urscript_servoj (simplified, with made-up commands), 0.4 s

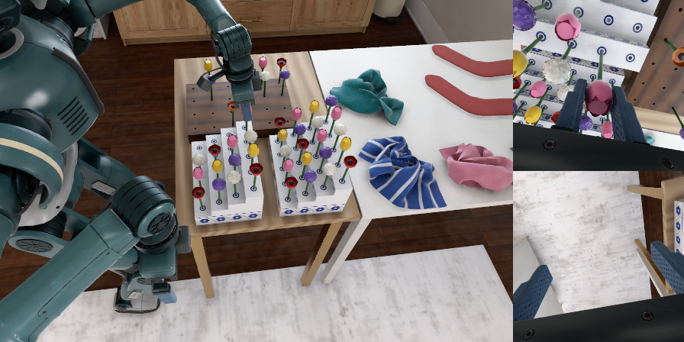R joints -7 98 26 125 -72 100 -141, 314 -363 318, 0 0 -100, 0 100 0, 110. L joints 99 21 -94 92 -89 86 -108, 490 42 254, 14 -1 -99, -2 100 -1, 27. Torso joints 402. Base. Camera 418 -599 945, 9 55 -83, 99 -11 3
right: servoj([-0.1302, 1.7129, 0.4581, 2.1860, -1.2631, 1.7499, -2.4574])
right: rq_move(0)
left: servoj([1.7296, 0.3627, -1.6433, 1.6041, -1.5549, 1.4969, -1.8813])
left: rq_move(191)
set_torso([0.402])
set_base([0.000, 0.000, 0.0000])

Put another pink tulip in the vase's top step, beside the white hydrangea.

left: servoj([1.7122, 0.3654, -1.6542, 1.6081, -1.5723, 1.4800, -1.8795])
left: rq_move(214)
set_base([0.000, 0.000, 0.0001])
